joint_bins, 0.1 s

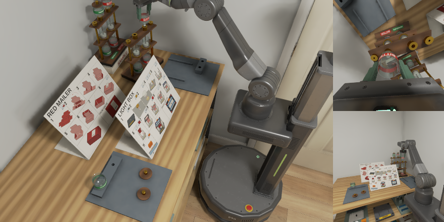R joints 11 54 26 -2 93 15, 742 -210 349, 12 -6 -99, 45 89 0, 54. Torso joints 534. Base. Camera 162 1042 1165, 22 -61 -76, -94 -34 0

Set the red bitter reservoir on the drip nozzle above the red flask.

128 128 129 128 127 128 102 128 128 128 128
